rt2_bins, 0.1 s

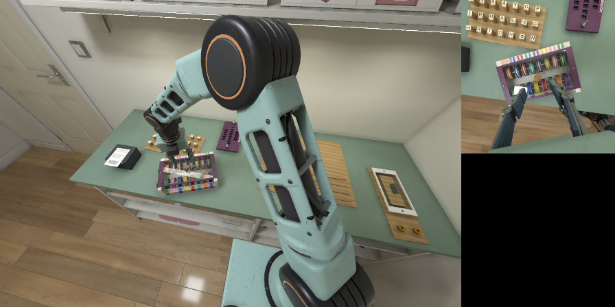R 373 443 989, 16 7 -99, 38 -92 0, 60. Base. Camera -5 151 1563, 62 13 -78, 20 -98 0

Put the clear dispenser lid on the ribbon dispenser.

0 122 125 133 128 128 128 144 128 128 128
